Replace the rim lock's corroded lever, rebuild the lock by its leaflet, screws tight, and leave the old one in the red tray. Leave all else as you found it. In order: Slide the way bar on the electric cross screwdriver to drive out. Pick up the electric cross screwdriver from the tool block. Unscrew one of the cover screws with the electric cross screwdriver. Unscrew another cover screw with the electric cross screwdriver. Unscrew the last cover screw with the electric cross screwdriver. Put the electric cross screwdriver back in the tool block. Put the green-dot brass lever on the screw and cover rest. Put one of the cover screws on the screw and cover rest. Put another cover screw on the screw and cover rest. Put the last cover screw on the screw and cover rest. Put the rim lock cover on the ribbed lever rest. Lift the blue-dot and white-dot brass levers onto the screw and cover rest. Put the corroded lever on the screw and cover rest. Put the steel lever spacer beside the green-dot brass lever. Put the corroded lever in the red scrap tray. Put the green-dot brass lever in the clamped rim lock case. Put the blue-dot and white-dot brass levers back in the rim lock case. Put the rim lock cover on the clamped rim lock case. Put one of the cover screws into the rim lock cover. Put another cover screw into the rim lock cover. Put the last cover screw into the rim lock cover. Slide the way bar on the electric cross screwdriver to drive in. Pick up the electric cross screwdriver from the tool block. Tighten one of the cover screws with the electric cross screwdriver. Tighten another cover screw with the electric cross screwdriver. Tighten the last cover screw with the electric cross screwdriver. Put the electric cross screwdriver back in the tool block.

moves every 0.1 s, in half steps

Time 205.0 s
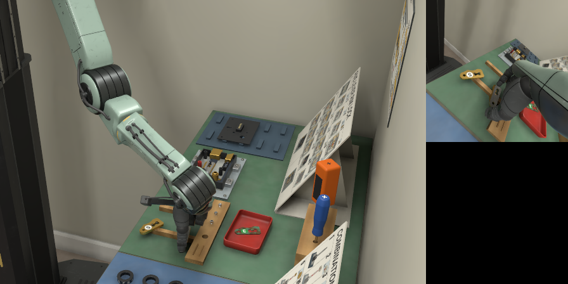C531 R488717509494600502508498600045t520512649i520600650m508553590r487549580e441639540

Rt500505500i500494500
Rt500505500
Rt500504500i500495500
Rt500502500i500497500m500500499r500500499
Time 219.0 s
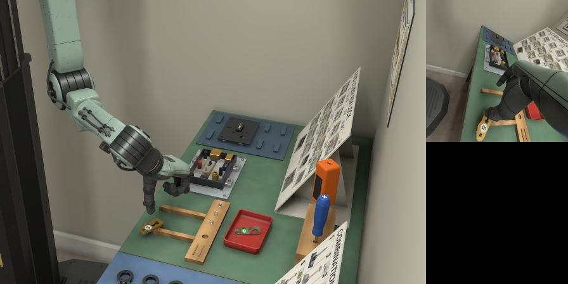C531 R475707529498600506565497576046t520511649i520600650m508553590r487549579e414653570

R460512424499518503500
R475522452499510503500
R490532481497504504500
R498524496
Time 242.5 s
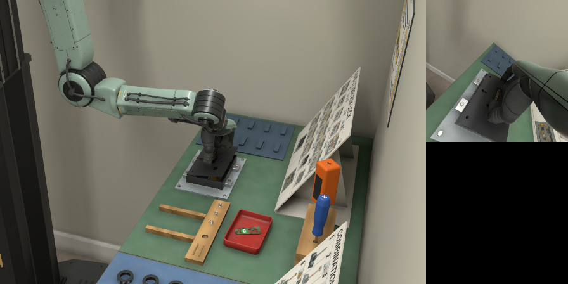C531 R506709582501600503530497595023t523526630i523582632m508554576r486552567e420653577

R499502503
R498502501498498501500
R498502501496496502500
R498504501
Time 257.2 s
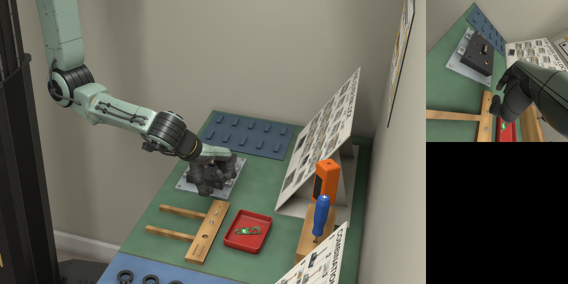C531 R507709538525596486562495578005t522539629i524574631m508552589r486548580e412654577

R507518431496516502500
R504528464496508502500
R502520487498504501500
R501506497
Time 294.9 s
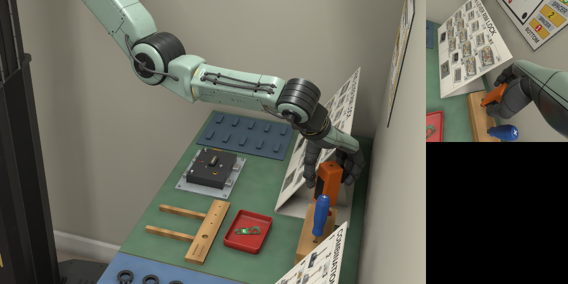C531 R568676513500600500588500548057t520518649i527594650m505595650r484595645e471618540

hold
hold
Rt500504500i500496500m500497500r500497500
Rt500506500i500494500m500495500r500495500
Ri500494500m500495500r500495500
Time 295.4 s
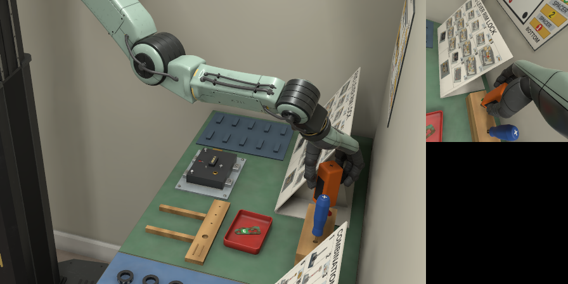C531 R568676512500600500588500548049t520522649i527589650m505591650r484592645e471619540

Rt500505500i500493500m500495500r500495500
Rt500504500i500493500m500495500r500495500
Rt500504500i500498500m500495500r500495500
Rt500505499i500500499m500495500r500495500
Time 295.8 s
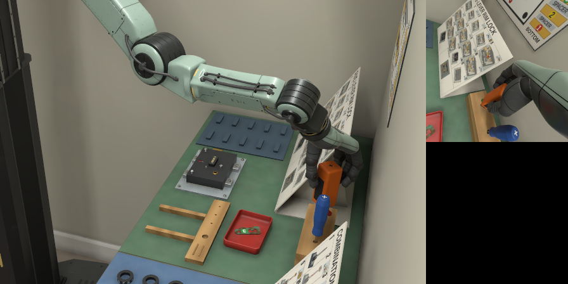C531 R568676513500600500588500548040t520526649i527585651m505585650r484585645e471619540

Rt500500499m500495500r500495500
Rt500506499i500493499m500499500r500494500
Rt501519496i499486498m500496498
Rt502531492i499481496m500492497r500496499
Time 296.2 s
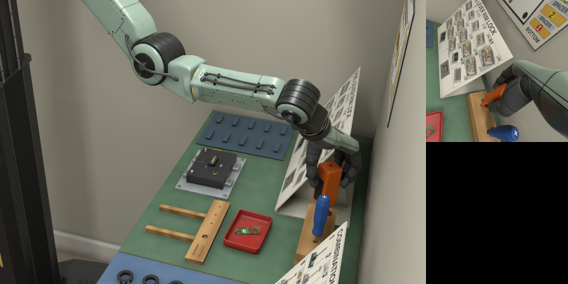C531 R568676513500600500588500548036t520528649i527584650m505584650r484580646e471619540

Rt503533490i499480495m500491497r500495499
Rt502533489i500479494m500490497
Ri499478494
Rr501495499
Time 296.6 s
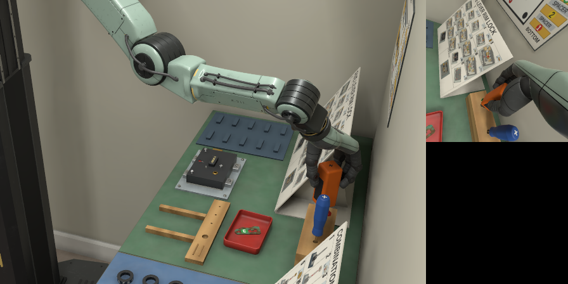C531 R568676513500600500588500548035t521530649i528584650m505583650r483580645e471619540

hold
hold
R500472500
R500440500
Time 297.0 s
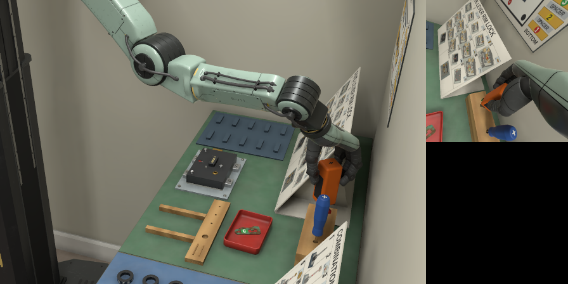C531 R568675513500600500588500548035t521530649i527584650m505583650r484579646e471619540

R498412501
R492402506t499532490r501495498
R474428520500504500500
R454466533498506501500
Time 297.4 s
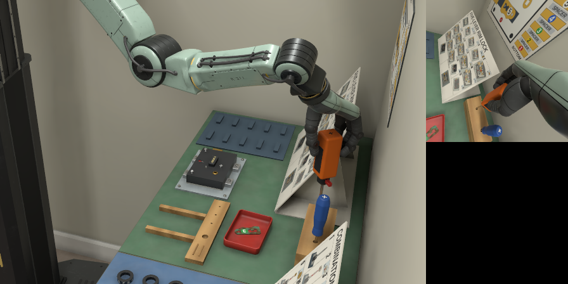C531 R564656515501600499589500546035t521529649i527584650m505583650r484579645e470620541

R443488541498508501500
R438488546498510501500
R432490551500510500500
R425492555500510500500
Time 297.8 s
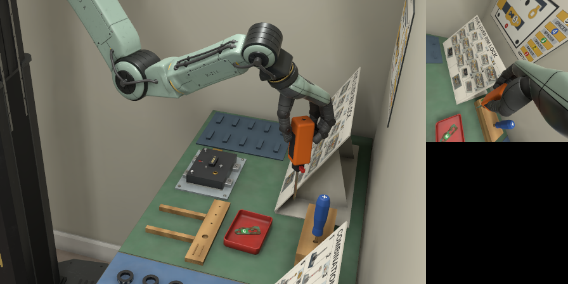C531 R550654525502600498592499540035t521529649i527583650m505583650r484579645e459633549

R419496561498512501500
R415500565499512503500
R414504568501512502500
R415506567501512502500t498533489i500479494m501491497r500496499
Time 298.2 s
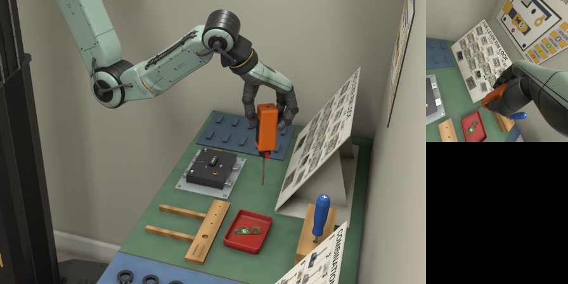C531 R532654539502600497595499530035t521529649i527583650m505583650r484579645e444645560

R415508567501512502500
R415508565501512502500
R415508565501512502500
R415508567501512502500
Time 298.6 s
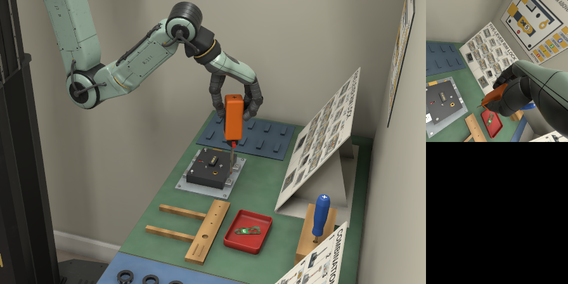C531 R513656553502600496598499521035t520529649i528583650m505583650r483579645e426652572

R415508567501512502500
R416512564501512502500
R420520562501510502500
R433526553501508502500
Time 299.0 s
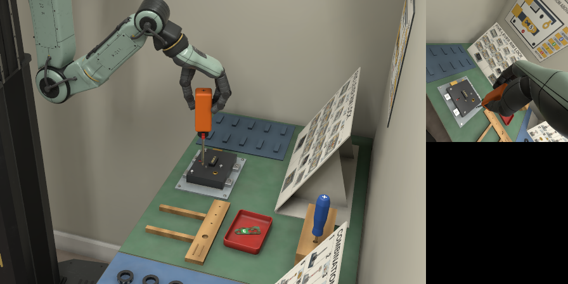C531 R495659567501600496599499512035t520529649i528583650m505583650r483579645e404654583

R453530536
R474526520
hold
hold
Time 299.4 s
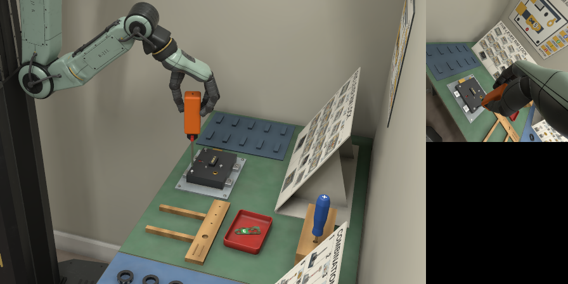C531 R491664571501600497599500511035t520529649i528583650m505583650r483579645e392653586

hold
hold
R498498501
hold
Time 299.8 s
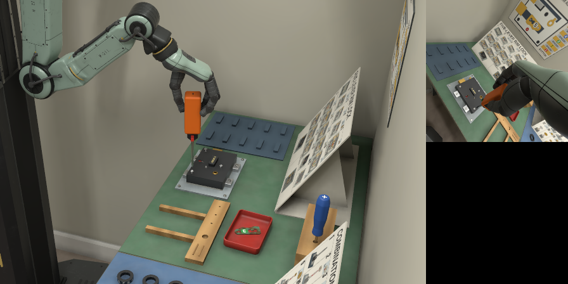C531 R490664571501600497599500512035t520529649i528583650m505583650r483579645e392653586

R500506500
R502520499501500502500
R500526500
R500518500t498532490r501495498
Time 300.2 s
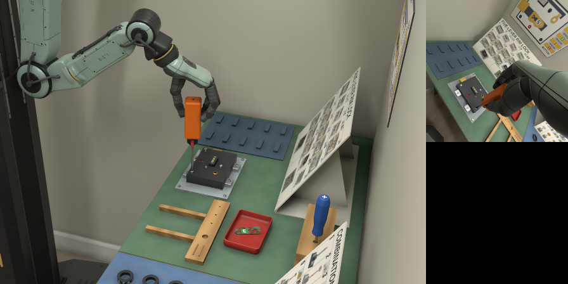C531 R491668571500600497599500512035t520529649i528583650m505583650r483579645e391653587

R500510500
R500512500
hold
R499510498
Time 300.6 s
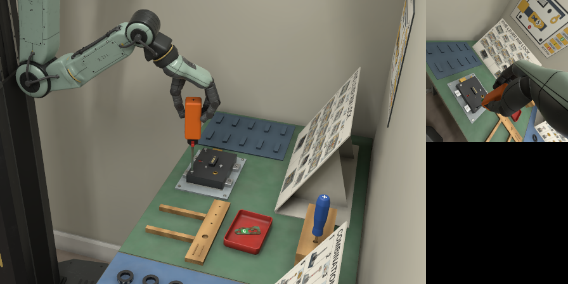C531 R491668571500600497599500512035t519529649i528583650m505583650r483580645e390653587

R499508498
hold
hold
hold
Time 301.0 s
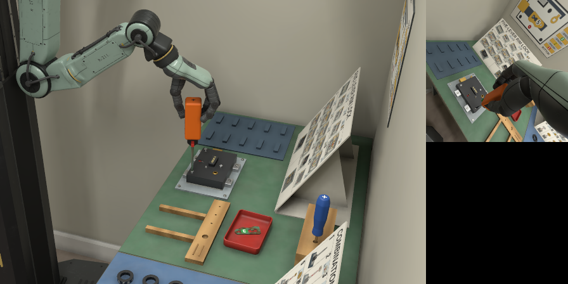C531 R491668571500600497599500512035t519529649i528583650m505583650r483580645e390653587

hold
R500508500
hold
hold
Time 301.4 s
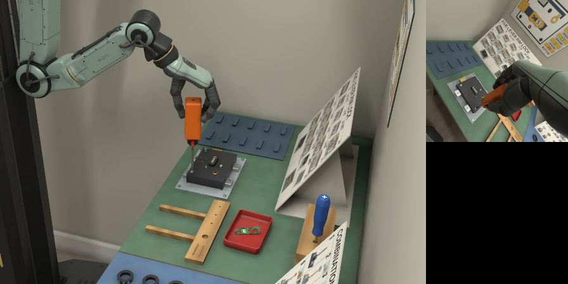C531 R491668571500600497599500512035t519529649i528583650m505583650r483580645e390653587

hold
hold
hold
hold
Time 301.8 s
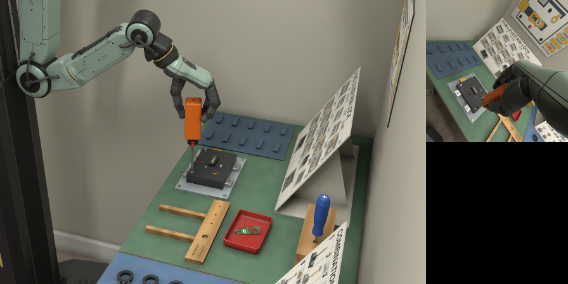C531 R491668571500600497599500512035t519529649i528583650m505583650r483580645e390653587

R498508501
hold
R499508498
hold
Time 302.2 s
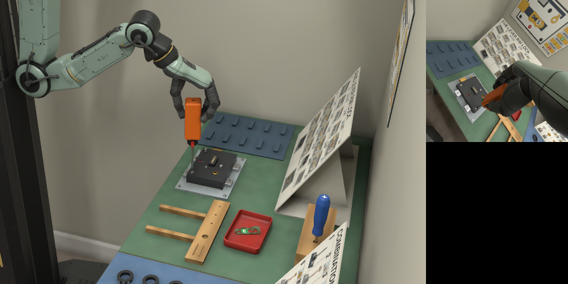C531 R491668571500600497599500512035t519529649i528583650m505583650r483580645e390653587

hold
R500508500
R500510500
hold
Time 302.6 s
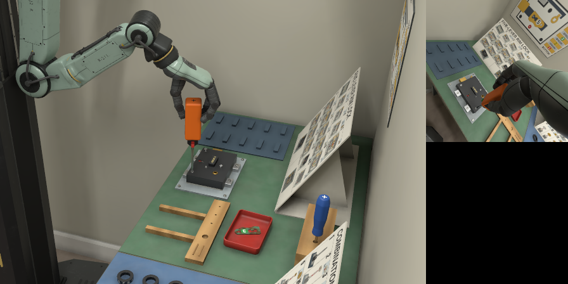C531 R491668571500600497599500512035t519529649i528583650m505583650r483580645e390653587

Rt500532489
hold
hold
R497510499
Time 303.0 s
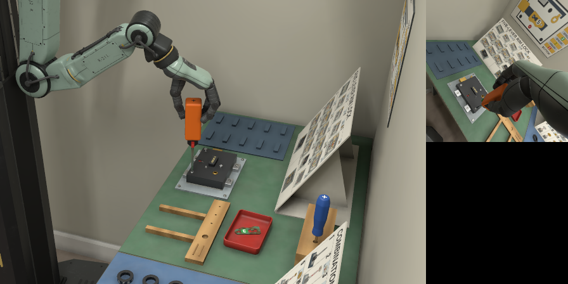C531 R491668571500600497599500512035t519529648i528583650m505583650r483580645e390653587

hold
hold
R500510500
R500510500501502502500
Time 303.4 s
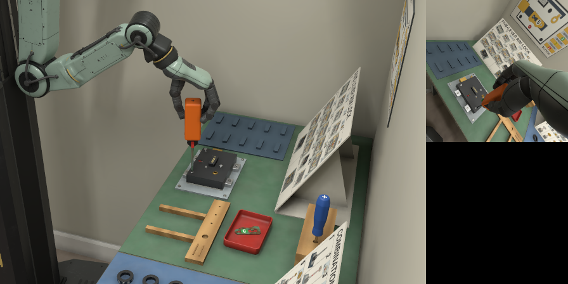C531 R491669571501600497599500512035t519529648i528583650m505583650r483580645e390653587

hold
R499510498
hold
hold
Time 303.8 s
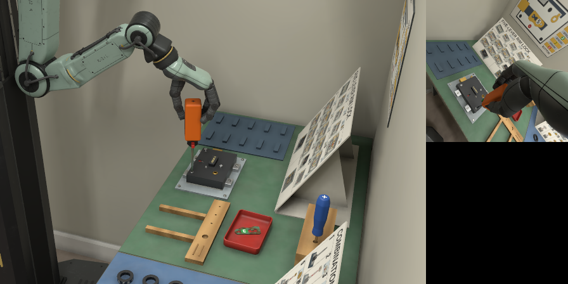C531 R491669571500600497599500511035t517528648i528582650m505583649r483580645e389653587

Rt503533490i499481495r501495499
hold
hold
Rt508534490i498483495
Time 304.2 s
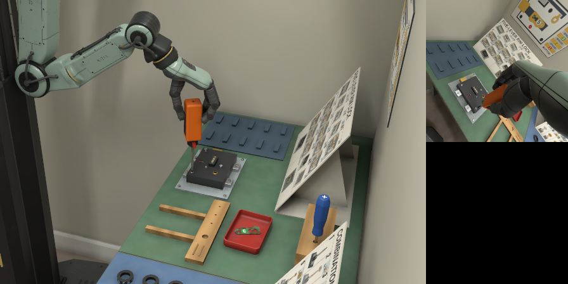C531 R491669571500600497599500512035t512527648i528579650m506583650r484583646e389653587

hold
Rt514535490i498486496
hold
Rt518536490i499487496
R501510497
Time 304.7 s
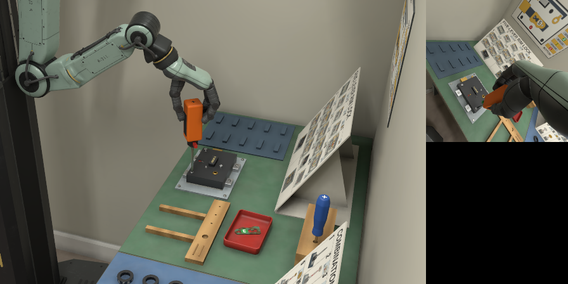C531 R491669571500600497599500513035t510526648i527579650m506583649r484583646e390653587

Rt519537490
hold
R501508497t521537489r500492497
hold
R499510498t522537489
Rr501494498
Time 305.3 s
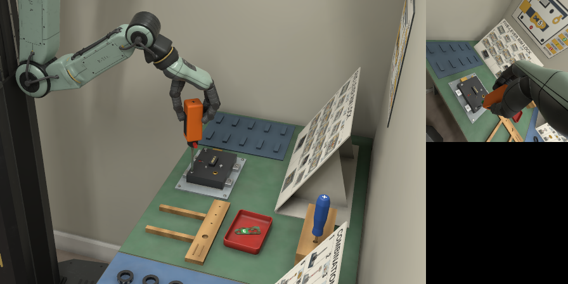C531 R491669571500600497599500514035t511526648i527579650m506583649r483583645e390653587

Rt523538489
R502498499500500500500
Rt524538488
hold
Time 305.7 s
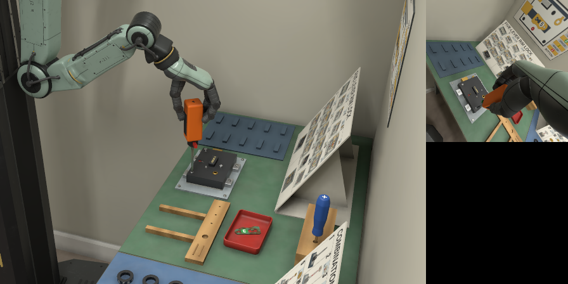C531 R491669571500600498599501516036t513526648i527580650m506583650r484582645e391653587

hold
R501500502
Ri498483495r500496499
R500500500500502500500
R500498500500492500500
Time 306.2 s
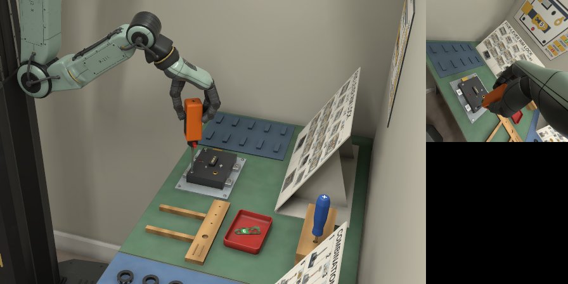C531 R491669571500600498598501517036t517527649i527581650m506583650r484581645e391653587

R497496499499482498500
R497496499499476498500
R497494499500472500500
R496494500500470500500t513535488i499479494r500497499
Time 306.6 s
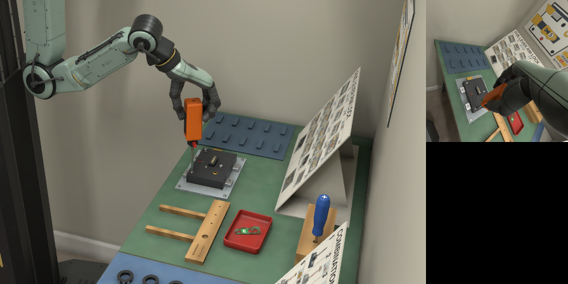C531 R490669571501600497593500537035t524529649i526584651m505583650r484579644e395654587

R496494500500470500500t510533489r500498500
R496494500500470500500
R495492498500470500500t504532489i500477493
R495492498501470502500t500531490r500499500
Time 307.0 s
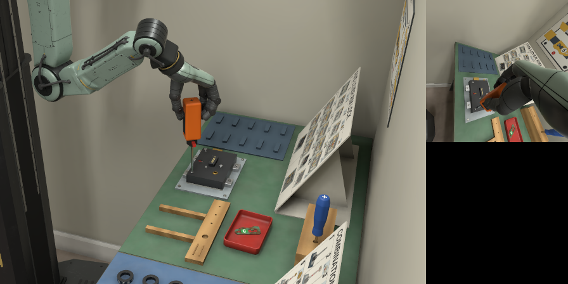C531 R490669571502600497581500559033t532530649i525585651m505580649r484577644e401654584

R497490499501472502500
R499492498501478502500t495530490
R499492498500486500500
Rt493530490r500499500
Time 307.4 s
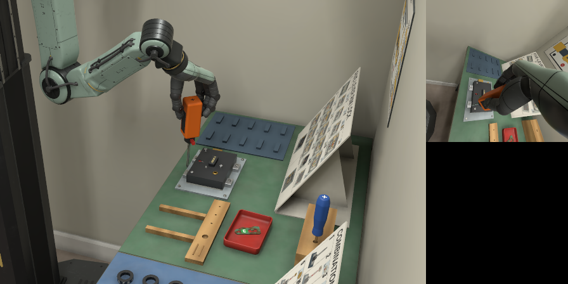C531 R489667570502600498569500572032t531531649i525585650m505580649r484576644e407654581

hold
R498498501501500502500t493530490i502477493
hold
hold
